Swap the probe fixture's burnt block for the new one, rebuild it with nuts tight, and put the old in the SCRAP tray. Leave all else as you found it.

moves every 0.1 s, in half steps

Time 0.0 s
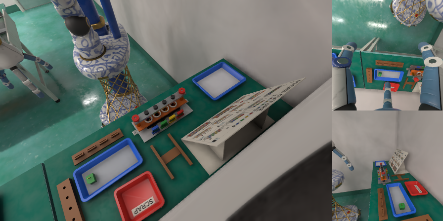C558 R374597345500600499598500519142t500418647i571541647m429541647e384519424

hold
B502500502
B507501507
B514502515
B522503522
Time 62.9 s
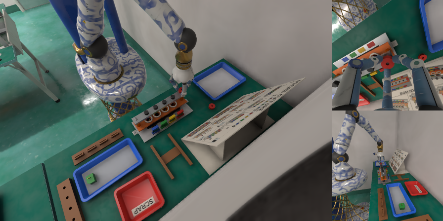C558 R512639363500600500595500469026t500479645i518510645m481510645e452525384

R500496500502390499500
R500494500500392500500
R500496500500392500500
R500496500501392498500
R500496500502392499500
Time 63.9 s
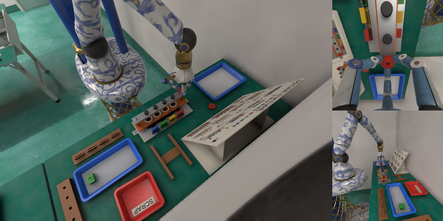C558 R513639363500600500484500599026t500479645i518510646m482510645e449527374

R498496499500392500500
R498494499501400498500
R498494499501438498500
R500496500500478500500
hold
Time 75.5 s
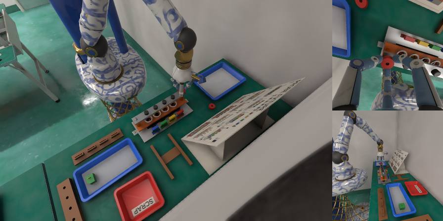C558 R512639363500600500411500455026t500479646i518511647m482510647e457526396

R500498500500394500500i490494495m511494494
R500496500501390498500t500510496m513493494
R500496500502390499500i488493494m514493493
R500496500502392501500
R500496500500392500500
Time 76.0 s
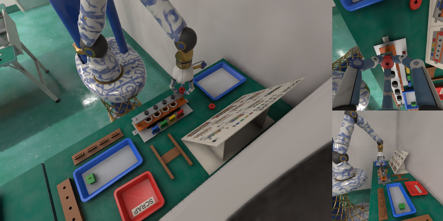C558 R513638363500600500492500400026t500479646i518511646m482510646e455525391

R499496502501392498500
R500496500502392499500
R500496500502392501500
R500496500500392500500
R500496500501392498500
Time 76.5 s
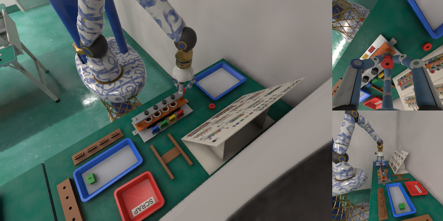C558 R513638363500600500581500442026t500479647i518511646m482510646e453525386

R500496500502392499500
R500496500502390501500
R500496500500390500500
R500496500501392498500
R500496500501392498500
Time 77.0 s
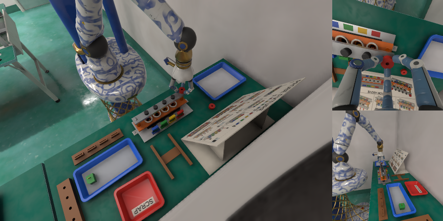C558 R512638363500600500592500539026t500479647i518511646m482510646e451525381

R500496500500392500500
R500496500500392500500
R500496500502392501500e495502488
R500496500502392501500
R500496500501392498500
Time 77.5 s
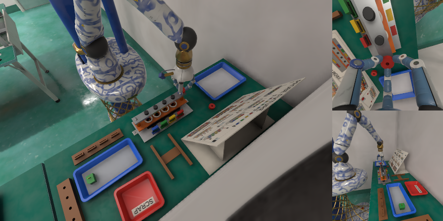C558 R512638363500600500515500599025t500479647i518510646m483510646e450526377

R500496500501392498500
R499500502500392500500
R500500500500392500500
R500498500502400499500
R500496500502438499500
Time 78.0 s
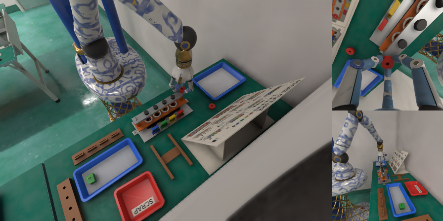C558 R512638363500600500428500569025t500479647i518510646m483511646e447527371

R500494500500478500500
hold
hold
Rt500509496i490494495m510493494
hold
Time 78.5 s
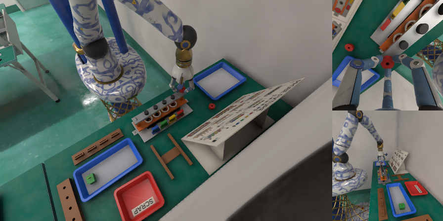C558 R512637363500600500425500566026t500479646i519510646m483510646e447527370

R499496502
R499480502500504500500
R502464507500512500500
R504466522500536500500
R506476537500560500500
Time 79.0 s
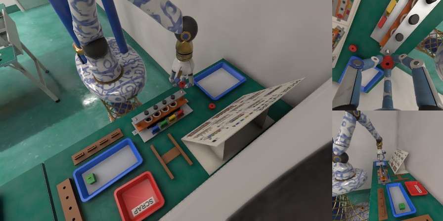C558 R513631367500600500439500579026t500479646i519510646m482510646e445525374

R510490545500574500500
R510502546499578502500t500510495i488494494m512491494
R509512548499580502500
R509518548500580500500
R509526548500580500500
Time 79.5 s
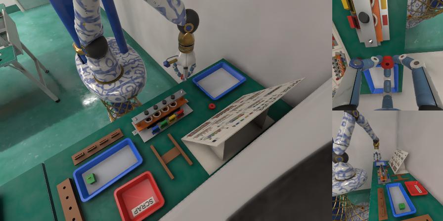C558 R516633380500600500508500600025t500479646i518511646m482510646e448524381

R510540546500578500500
R507564540500566500500
R506584531500552500500
R501592517500530500500
R500590506501512498500
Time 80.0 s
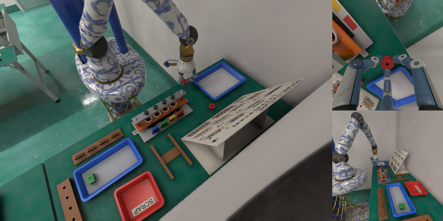C558 R518654388499600500553500585025t500479646i518511646m482510646e461530383

R500572500
R498550499
R498534499i489493495m514492494
R498522499
R500510500
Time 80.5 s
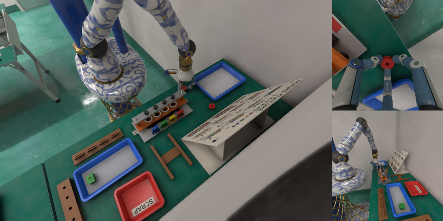C558 R517665388500600500553500585025t500479646i518510646m482510646e470537382

hold
hold
R500498500t500508497i491495496m510494495
R500496500t500503499i497498499m503498499
Rt500499500i501500500m499500500
R500494500t500499500i501501500m499501500
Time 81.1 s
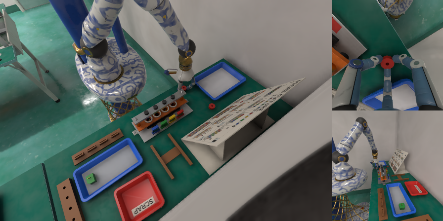C558 R518665388500600500553500585027t500478646i519511646m481511647e469537382

R500480500t500498500i501501500m499501500
R500462500t500498500i502501500m498501500
R500434500t500494500i505503500m494503500
R499412498499502502500t500489500i510505500m490506500
R493402488499514502500t500484500i513508500m486508500
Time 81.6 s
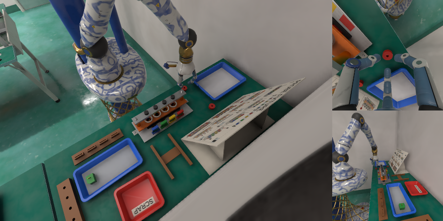C558 R517651388500600500554500584041t500471646i524514647m476514647e461530383

R486404477500528500500t500489500i511506500
R474422461500550500500t500494500
R464442444501572502500i503502500
R460464436501580502500t500499500
R458480436499582502500
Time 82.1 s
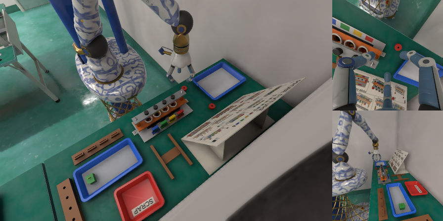C558 R510632376501600500588499547064t500460647i535520647m465520647e445522386

R458488436499582502500
R458494436499582502500
R458498436499580502500
R458500436499580502500
R458500436498580501500
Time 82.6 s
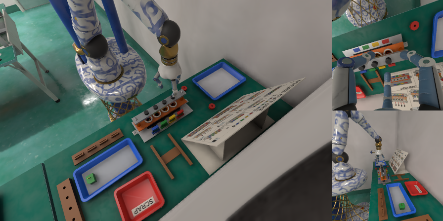C558 R498631359500600501596500472065t500459647i535520647m465520647e439520386

R460502436498582501500
R459510438500578500500
R462522443500572500500
R475538464499546502500
R490548485498520501500
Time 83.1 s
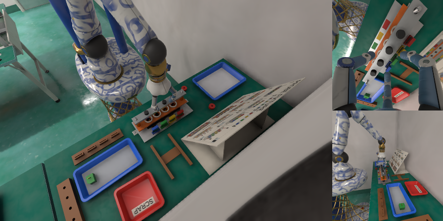C558 R488636344500600501558501419065t500459647i535520647m465520647e439521382

R497546495
R498536499
R499520502500500500500
hold
hold
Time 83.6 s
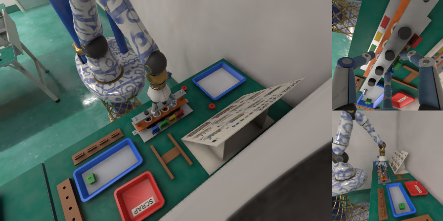C558 R488644344500600500556500417065t500459647i535520647m465520647e444523379

hold
Rt500503500i498499500m503499500
Rt500508500i493496500m508496500
Rt500512500i490494500m511494500
Rt500512500i490494500m511494500
Rt500505500i495497500m504497500
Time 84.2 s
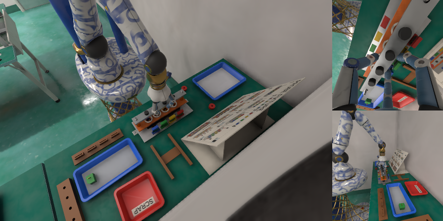C558 R488644344500600500556500417045t500469647i526516647m475516647e443523379

Rt500504498i495497498m505496497
Rt500510496i490493495m511492494
Rt500514494i486490492m515489492
Rt500515494i489491494m511490494
Rt500519493i491490496m508489496
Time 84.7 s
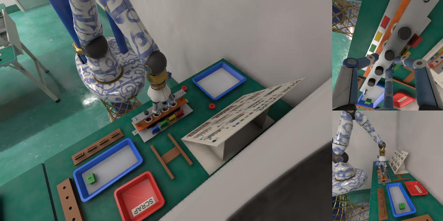C558 R488644344500600500556500417034t500469646i517514643m483514643e443523379

Ri495490497m505489497
Rt500517494i496489498m504488497
Ri497488497m504487496
hold
R500492500
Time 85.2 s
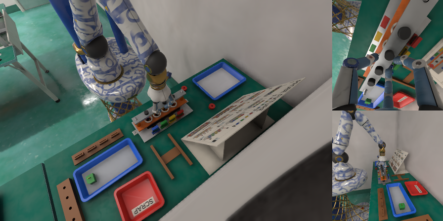C558 R488644344500600500556500417034t500469647i517513644m483513644e443523379

R500482500i497488497m503487497
R500472500
R498466499t500518493i498488497m502487497
R500466500
R500472500t500518494i490492495m511491494
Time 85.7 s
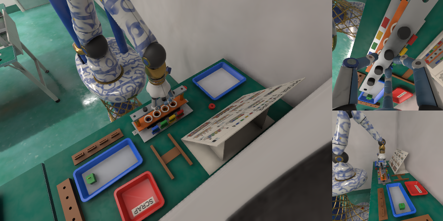C558 R488636344500600500556500417034t500468647i517512644m483512644e440521382

R500482500
hold
Ri494491495m506490495
hold
Ri496490496m504489496
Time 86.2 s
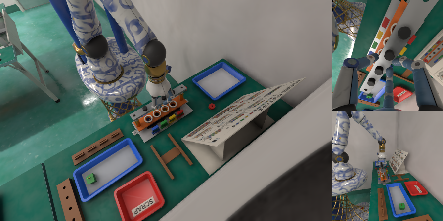C558 R488635344500600500556500417030t500469647i513513643m487513643e439520382

hold
hold
R501486502i497489497m503489496
R505468504500502500500
R521450512500506500500
R542442527500510500500i497489497m502488497
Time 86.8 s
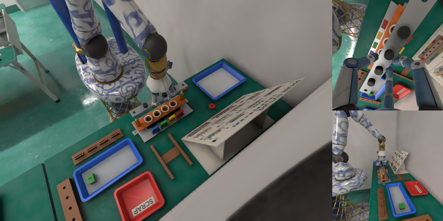C558 R490629345500600500554500416030t500468647i514513643m487513643e437519385

R563450541500516500500
R577466549500522500500
R584482553502524499500
R586494554502524499500i494492496m507492496
R586502554501522498500
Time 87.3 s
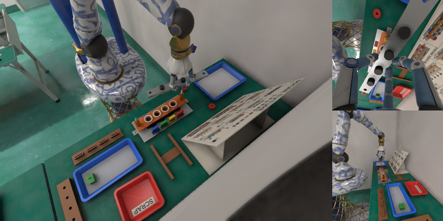C558 R510621358500600501537500407030t500468647i513512643m486512643e444521386

R588508557501522496500
R586510556501524496500
R586510554501524498500e562528516
R586512554501524498500
R586514556499524498500i495491496m505490496
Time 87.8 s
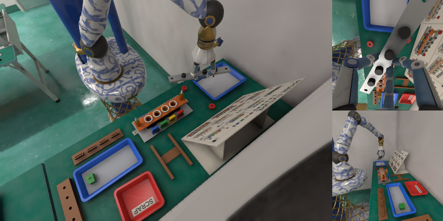C558 R535624373501600501515500401029t500469647i513513643m488513643e461529389

R584520553499522498500
R585526552501522498500
R579538550501522498500
R574552546501520498500
R557566535501514498500
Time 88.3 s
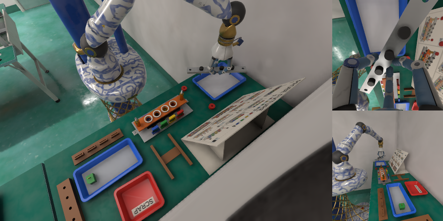C558 R557633387501600500495500400029t500469647i513513643m488513643e480544394

R538578521501510498500
R518572509
R506554502
R499530498
Rm504489496
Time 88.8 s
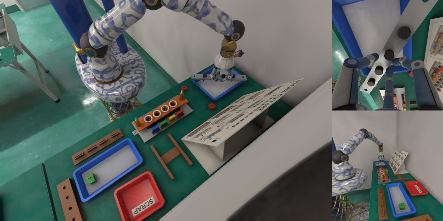C558 R562650390502600500490500400029t500469647i513513643m488513643e487554395

hold
R500496500
hold
R500500500
R499510502
R499522504
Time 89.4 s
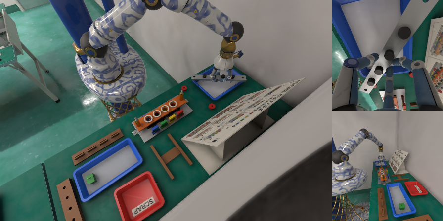C558 R562651390502600500490500400029t500469647i513513643m488513643e487554396

R499526504
R499526502
R500522500
R500518500
R500514500
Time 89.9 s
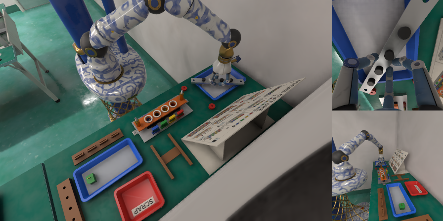C558 R562658391502600500490500400029t500469647i513513643m488513643e490557396

R500510500i496490496
hold
hold
R498502499499500502500t500512496i497494497m503494497
R498500499t500503499i499498499m501498499
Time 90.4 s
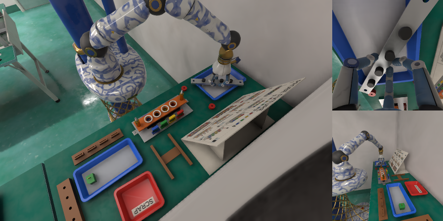C558 R562660390501600500490500400029t500468647i513513643m488513643e490558396

Rt500499500i501500500m499500500
R500496500t500499500i501500500m499500500
R500480500t500498500i502501500m498501500
R498460499i502501500m497501500
R487442494500496500500t500494500i510504502m489504502
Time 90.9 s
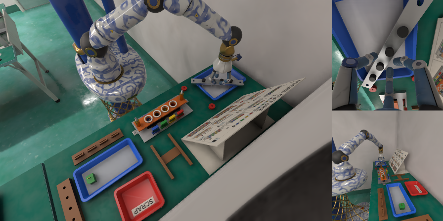C558 R562654390501600500491500400035t500465647i515515643m485515643e489556396

R473430486500490500500t500492500i516505503m484506503
R450434471500480500500t500495499i516505503m484505503
R429446459499470502500t500499499i511503502m489503502
R418458453499466502500m494501501
R416466453501466504500t500501500i503500500m497500500
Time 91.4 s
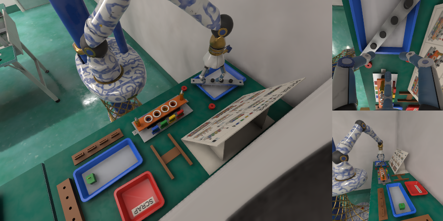C558 R545639381502600500514500401061t500460646i532520646m468520646e475539391

R416472453501466504500i502500500m498500500
R416474453499466504500
R414472452499466502500
R416474453499466502500
R418482453501468502500
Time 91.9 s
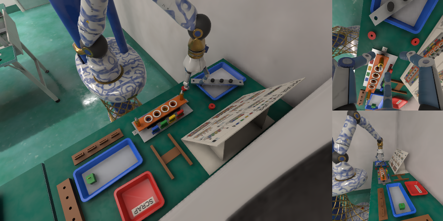C558 R522632369501600500544499410063t500460646i534520646m466520646e457527386

R427492458501470502500
R448508470499480502500
R470522483499488502500
R488518492
hold
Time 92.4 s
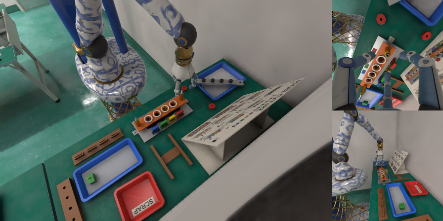C558 R512635363500600500556500417063t500460646i534520646m466520646e450524384

hold
hold
R499516502t500503500i498499500m502499500
R499530502t500508500i493496500m507496500
R499536502t500512500i490494500m510494500
R500538500t500502500i498499500m502498500
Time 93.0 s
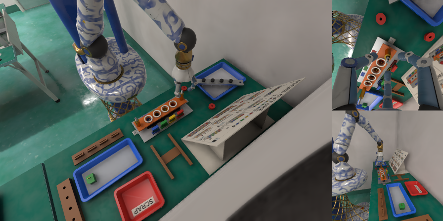C558 R512640363500600500556500417049t500468647i528516646m472517646e453526383

R500538500t500507498i492495497m508495497
R500538500t500503500i497498500m503498500
R500536500t500504499i495497499m505497499
R498532499t500508498i491495497m509495497
R498518499t500500501i501501501m499501501
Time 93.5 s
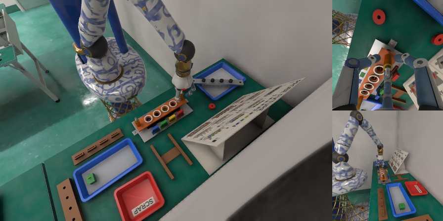C558 R512650363500600500556500417033t500474645i521512645m479512645e459529381

Rt500504499i496498499m505497499
Rt500496502i504503503m496503503
hold
Rt500500501i501500501m499500501
Rt500508500i494496500m506496500
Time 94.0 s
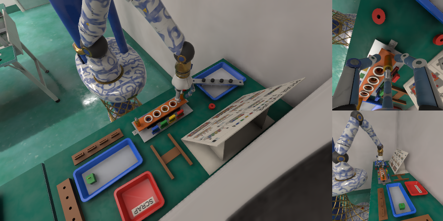C558 R512651363500600500556500417034t500475647i522513646m479512647e459529381

Rt500512500i490494500m510494500
Rt500502499i497498499m503498499
Rt500505498i492495497m508495497
Rt500503500i497498500m503498500
Rt500502500i498499500m502499500
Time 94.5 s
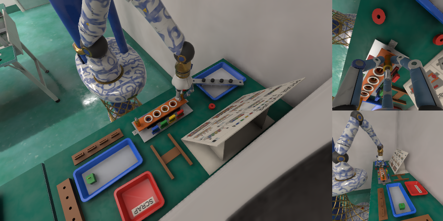C558 R512651363500600500556500417016t500484646i514508646m486507646e459529381

Rt500504498i494497497m506497497
Rt500507496i490495494m510495494
hold
R500496500
R500482500
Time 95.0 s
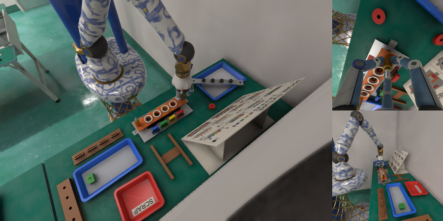C558 R512650363500600500556500417014t500484645i514507645m487507645e459529381

R500466500
R500456500
R500450500
R500448500
R500448500
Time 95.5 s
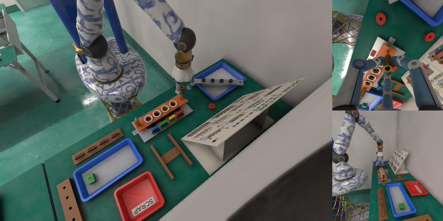C558 R512637363500600500556500417014t500484645i514507645m487507645e452525384

R502448499
R510448501
R537468500
R567494499
R580528498
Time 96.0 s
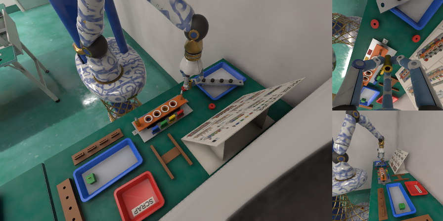C558 R522630363500600500556500417014t500484645i513507645m487507645e453526384

R576554497
R563574497
R550586500
R531590501
R516586501
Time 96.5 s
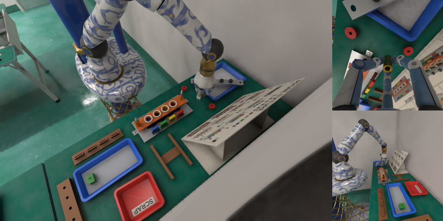C558 R536651363499600500556501417014t500484645i513507645m487507645e472539379

R504570499
R501550498
R498534499
R498522499
hold
